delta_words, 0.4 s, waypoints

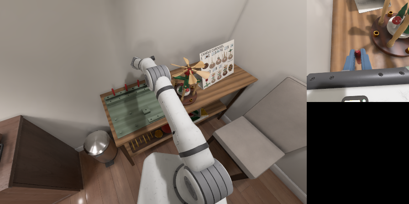R 44 644 787, 70 64 30, 40 0 -92, 13. Camera 776, 0 79 61, 100 0 0

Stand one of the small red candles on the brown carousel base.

R right 109 down 3 near 16 cw 21 close 5
